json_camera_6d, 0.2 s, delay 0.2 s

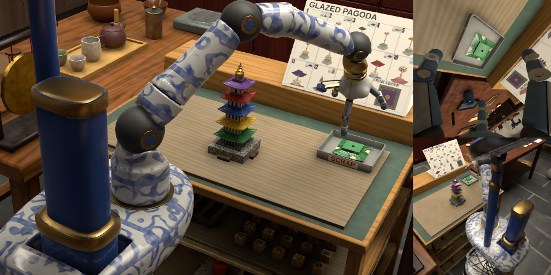R 415 -78 1742, 17 60 78, 45 -75 48, 142, tips 0 -82 146, 71 41 147, -71 41 147. Base. Camera 1777, 4 -87 -50
{"arm": {"position": [0.415, -0.078, 1.742], "rotation": [-0.877, -0.274, 0.395, 0.450, -0.755, 0.477], "gripper": 0.142, "thumb": [0.000, -0.082, 0.146], "index": [0.071, 0.041, 0.147], "middle": [-0.071, 0.041, 0.147]}, "base": [0.000, 0.000, 0.000]}

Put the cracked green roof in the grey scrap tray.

{"done": true}
